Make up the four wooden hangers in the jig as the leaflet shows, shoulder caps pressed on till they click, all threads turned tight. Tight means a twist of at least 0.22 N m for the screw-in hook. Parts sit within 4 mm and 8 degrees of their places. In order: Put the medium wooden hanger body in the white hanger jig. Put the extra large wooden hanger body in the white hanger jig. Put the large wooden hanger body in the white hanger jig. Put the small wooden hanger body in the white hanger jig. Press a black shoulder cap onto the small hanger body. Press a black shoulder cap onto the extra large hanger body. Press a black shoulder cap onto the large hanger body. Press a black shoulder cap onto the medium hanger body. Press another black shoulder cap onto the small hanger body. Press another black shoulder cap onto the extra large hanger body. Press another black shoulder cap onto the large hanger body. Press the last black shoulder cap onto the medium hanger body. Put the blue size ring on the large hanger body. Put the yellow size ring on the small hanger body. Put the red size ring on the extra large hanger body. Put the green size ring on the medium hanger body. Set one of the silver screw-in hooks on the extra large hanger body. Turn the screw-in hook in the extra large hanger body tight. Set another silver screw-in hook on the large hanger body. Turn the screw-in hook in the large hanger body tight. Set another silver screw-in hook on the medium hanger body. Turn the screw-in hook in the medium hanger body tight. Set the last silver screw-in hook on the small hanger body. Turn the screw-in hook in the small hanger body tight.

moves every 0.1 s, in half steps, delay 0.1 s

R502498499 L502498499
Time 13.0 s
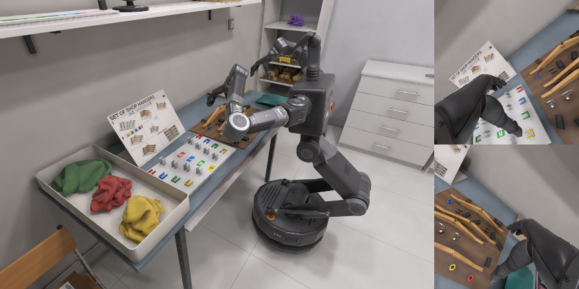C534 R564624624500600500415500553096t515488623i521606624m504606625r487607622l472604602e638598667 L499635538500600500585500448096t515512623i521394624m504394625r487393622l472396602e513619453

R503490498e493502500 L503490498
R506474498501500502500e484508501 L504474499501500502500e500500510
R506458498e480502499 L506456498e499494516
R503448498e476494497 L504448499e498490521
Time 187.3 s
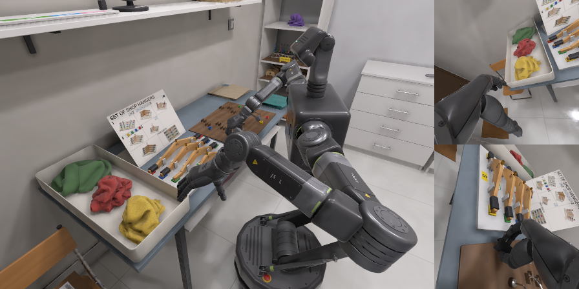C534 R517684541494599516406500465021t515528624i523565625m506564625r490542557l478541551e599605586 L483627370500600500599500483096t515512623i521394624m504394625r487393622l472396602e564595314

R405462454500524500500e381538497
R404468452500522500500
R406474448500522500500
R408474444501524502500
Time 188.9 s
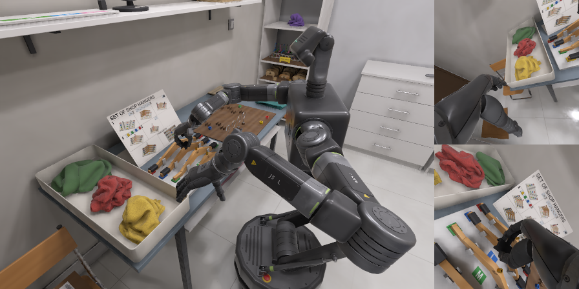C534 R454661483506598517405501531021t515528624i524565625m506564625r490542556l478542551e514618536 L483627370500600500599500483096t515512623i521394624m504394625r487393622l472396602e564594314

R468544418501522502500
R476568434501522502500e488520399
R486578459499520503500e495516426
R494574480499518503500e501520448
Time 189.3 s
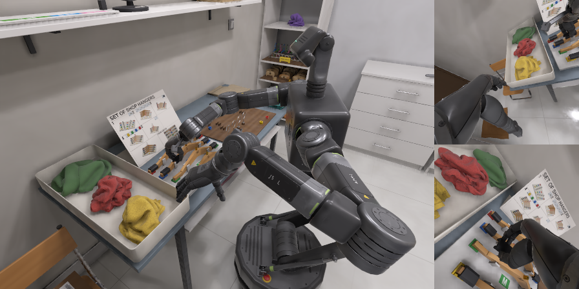C534 R447670465509598516412501547021t515528624i524565625m506564625r490542556l478542551e508621512 L483627369500600500599500483096t515512623i521394624m504394625r487393622l472396602e564595314

R499560496498512501500
R502544499498506501500
R501520502
R501506502500502500500
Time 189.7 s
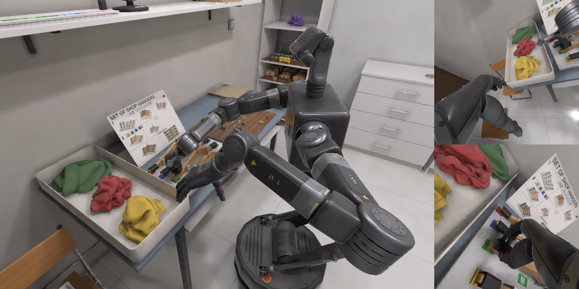C534 R446683462510598514417501555021t515528624i524565625m506564625r490542556l478542551e509625505 L483627370500600500599500483096t515512623i521394624m504394625r487393622l472396602e564595314

hold
hold
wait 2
R504496502
hold
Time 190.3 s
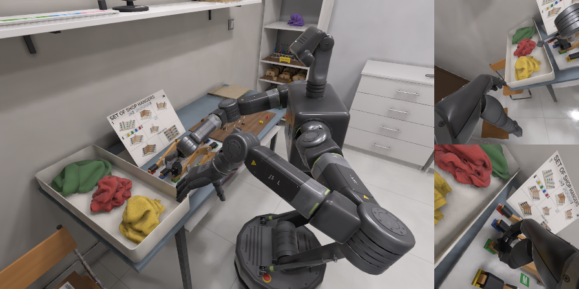C534 R446684462510598514417501556021t515528624i524565625m506564625r490542556l478542551e509626504 L483627370500600500599500483096t515512623i521394624m504394625r487393622l472396602e564595314

hold
R502498503
hold
hold
R501498502500498500500
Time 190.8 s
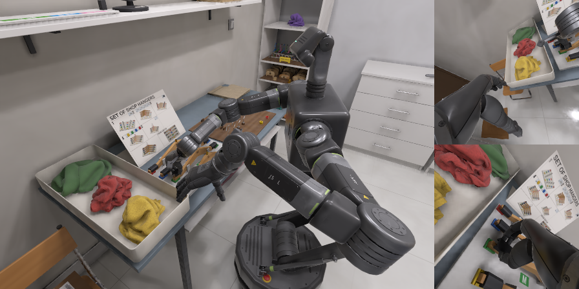C534 R446684462510598514417501556021t515528624i524565625m506564625r490542556l478542551e509626505 L483627370500600500599500483096t515512623i521394624m504394625r487393622l472396602e564595314

R502502503500494500500
R503506505500490500500
R505508504500492500500
R504508502500496500500
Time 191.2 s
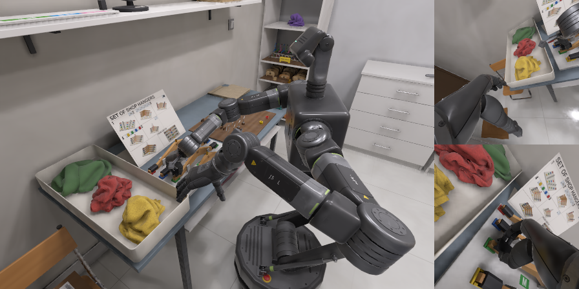C534 R446685462510598515415501552021t515528624i524565625m506564625r490542556l478542551e509626506 L483627370500600500599500483096t515512623i521394624m504394625r487393622l472396602e564595314

R501510502
R501510502
R501508502
R501508502
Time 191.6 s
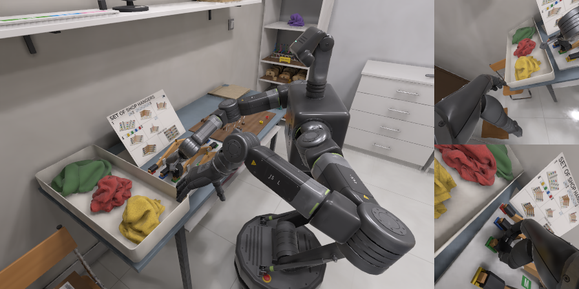C534 R446687462510598515414501551021t515528624i524565625m506564625r490542556l478542551e510627507 L483627370500600500599500483096t515512623i521394624m504394625r487393622l472396602e564595314

R501508502
R501508502
R501506502
hold
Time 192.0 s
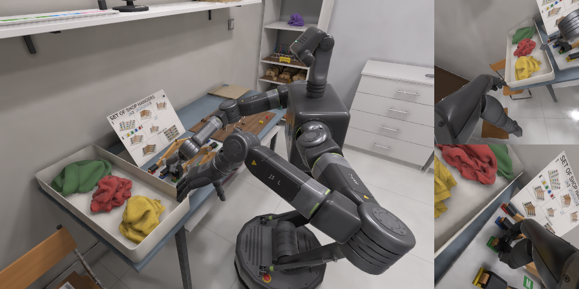C534 R446689462510598515414501551021t516528624i524564625m506564625r490542556l478542551e510628506 L483627370500600500599500483096t515512623i521394624m504394625r487393622l472396602e564595314

hold
R501498502
hold
hold
R501500502
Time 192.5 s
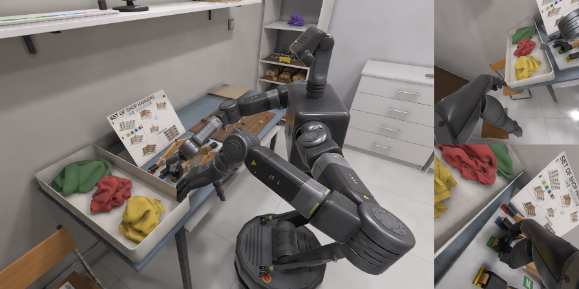C534 R446689462510598515414501551021t516528624i524564625m506564625r490542556l478542551e510628506 L483627370500600500599500483096t515512623i521394624m504394625r487393622l472396602e564595314

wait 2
R501502502t501523492i498490496m499490496r500501500
R501506502t501526490i498488496m499488495
R501512502t502528490i498487496m499487495
R502514503m500487495
R502518503
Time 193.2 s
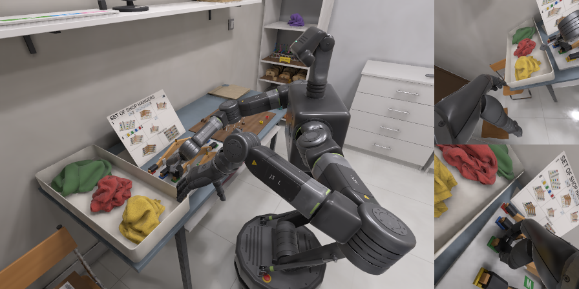C534 R446689462509598515414500551020t515529624i523564625m505563624r490543556l478542551e510628506 L483627370500600500599500483096t515512623i521394624m504394625r487393622l472396602e564595314

R502524503
R502528503
R502530503
R502532503
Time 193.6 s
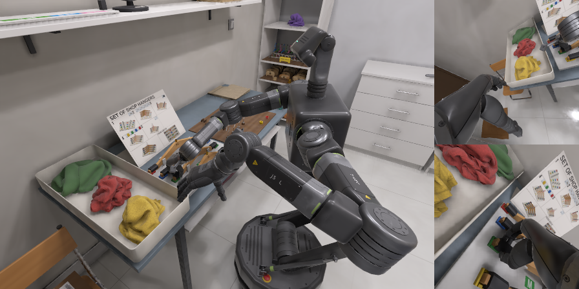C534 R446689462509598515414500551020t514528624i523564625m506563624r490543556l478542551e510629505 L483627370500600500599500483096t515512623i521394624m504394625r487393622l472396602e564595314

R497502502500500500500
hold
hold
hold
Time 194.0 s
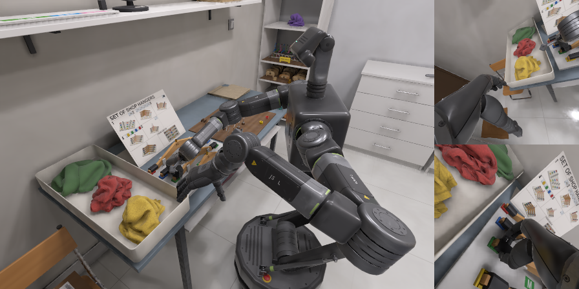C534 R446689462509598515414500552020t514528624i523563625m506563624r490543556l478542551e510629505 L483627370500600500599500483096t515512623i521394624m504394625r487393622l472396602e564595314

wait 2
Rt503523492i499491497m499490496
R499502503t501509498i500497499m500496499
Rt500499500i500501500m500501500
R498500501t500499500i500501500
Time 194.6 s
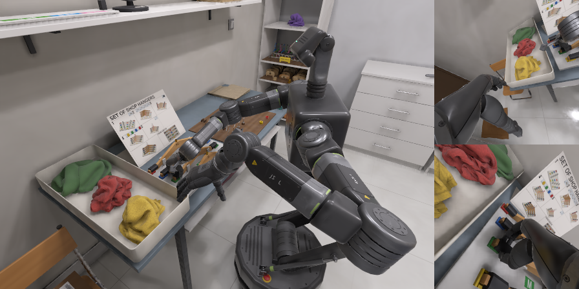C534 R446689462509598515414499551021t515527624i523563625m506563625r490543556l478542551e510629506 L483627370500600500599500483096t515512623i521394624m504394625r487393622l472396602e564595314

Rt500499500i500502500m500502500
Rt500499500i500503500m500503500
Rt500496500i500505500m500506500r500500501l500500501
Rt501495499i500505500m500507500r500500503l500498504
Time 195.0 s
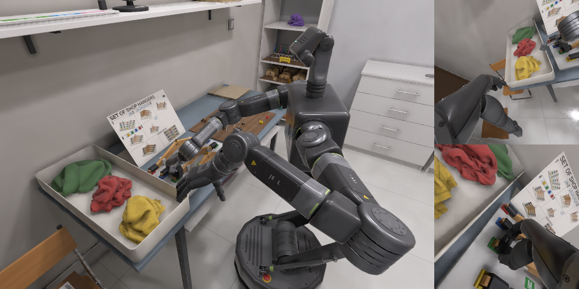C534 R446689462509598515414500551026t514524625i523566625m506565625r490543556l478542551e510629505 L483627370500600500599500483096t515512623i521394624m504394625r487393622l472396602e564595314

Rt501497500i501504501r500499504l500499503
R501496502t501500500m500502501r500498507l500499504
R501478502t500502500l500500503
R502454503t500502500r500500503l500500503
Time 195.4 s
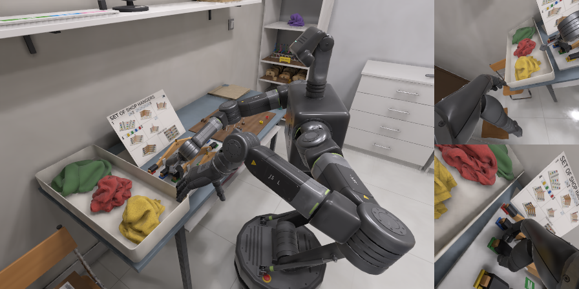C534 R445689462509598515414500551036t515520624i524571625m506572625r490541561l478541554e510629505 L483627370500600500599500483096t515512623i521394624m504394625r487393622l472396602e564595314

R503426508498496501500r500500502
R506406515496492501500l501500502e491454540
R512400535496490501500r500499502l501499503e493450561
R520408557497490502500l501500501e501456579
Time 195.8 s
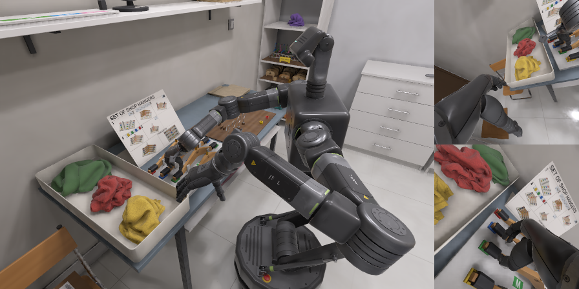C534 R446676463508599514413500549034t515522624i524571626m506572626r490541565l478540558e509623511 L483627370500600500599500483096t515512623i521394624m504394625r487393622l472396602e564595314

R526434579498490501500l500499501
R528458597496488501500
R533488608496488501500
R535506610496490501500e550504611
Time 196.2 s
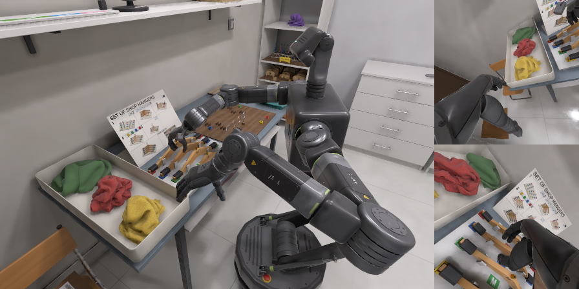C534 R450661478505599512409499542034t515522624i524571626m506572626r490540566l478539559e512616531 L483627370500600501599500483096t515512623i521394624m504394625r487393622l472396602e564595314

R535518607497490499500e557504604
R533520608497490499500e567506600
R533522608496490501500e575508594
R535522610496490501500e583504588
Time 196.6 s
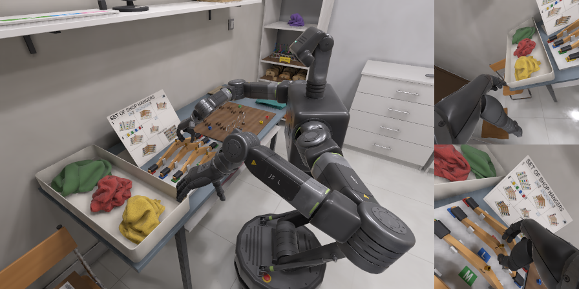C534 R457664501504599510406500535034t515522624i524571626m506572626r490540566l478539560e524618553 L483627370500600500599500483096t515512623i521394624m504394625r487393622l472396602e564595314

R536524609496488501500e587502581
R535524610496488501500e592498573
R533524608496490501500e589494562
R532522607496490501500
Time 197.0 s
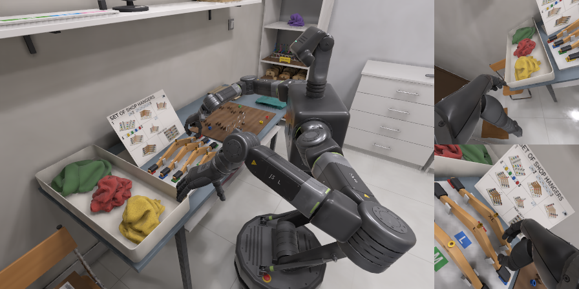C534 R464669523502600507404500527034t515522624i524571626m506572626r490540566l478539560e542618571 L483627370500600500599500483096t515512623i521394624m504394625r487393622l472396602e564594314

R533524608496490501500
R533522608496490501500
R533524608497490502500
R532524607497490502500
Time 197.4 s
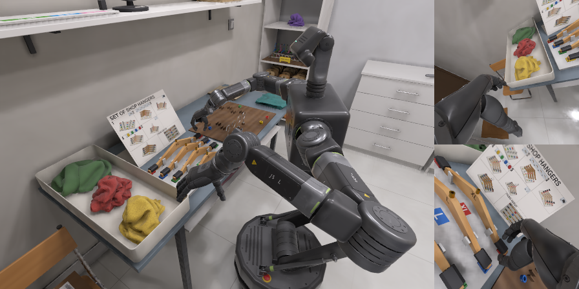C534 R471674545501600504402501520034t515522624i524571626m506572626r490540566l478539560e561616581 L483627370500600500599500483096t515512623i521394624m504394625r487393622l472396602e564594314

R532522607496490501500
R532522607496490501500
R528520597497490499500
R526520587497492499500
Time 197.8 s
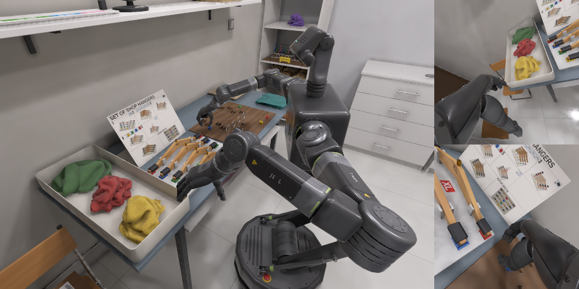C534 R478679568500600501401500512034t515522624i524571626m506572626r490540566l478539560e576614585 L483627370500600500599500483096t515512623i521394624m504394625r487393622l472396602e564594314

R518514565498494501500
R515510546498496501500
R507504524
R501500509500498500500
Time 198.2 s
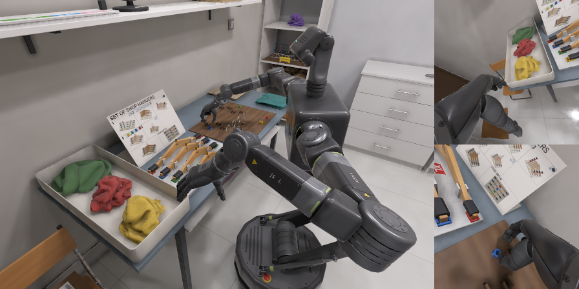C534 R482683582500600500400500507034t515522624i524571626m506572626r490540566l478539560e581613586 L483627370500600500599500483096t515512623i521394624m504394625r487393622l472396602e564594314

hold
hold
hold
hold
R498500497
